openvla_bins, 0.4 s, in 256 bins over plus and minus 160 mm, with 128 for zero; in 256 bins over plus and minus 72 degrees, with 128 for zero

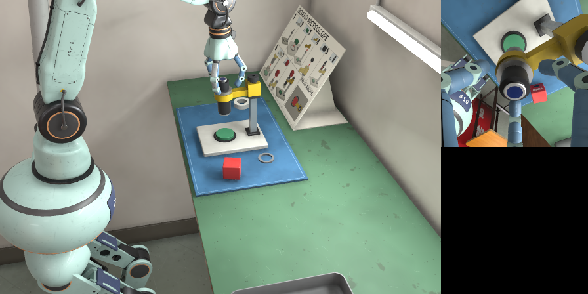R 7 -185 1372, 5 81 58, 63 43 -65, 67, tips 0 -42 146, 36 21 146, -34 21 147. Base. Camera 852, -3 -81 -58

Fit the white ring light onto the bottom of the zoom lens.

128 127 127 128 128 128 155 128 128 128 127 128 128 128 128 128 128 128 128
